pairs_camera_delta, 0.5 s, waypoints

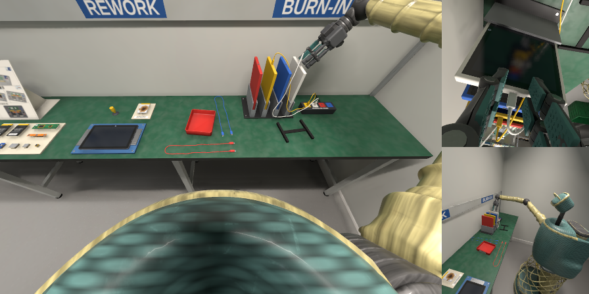R 406 -412 698, -58 51 64, 2 79 -61, 32. Base. Camera 608, 0 -58 -81

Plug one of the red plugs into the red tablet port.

position x=+45 y=-55 z=-81 rotation rx=+0.0 ry=+0.1 rz=+0.0 | base forward=+0 left=+0 turn_left=+0.0
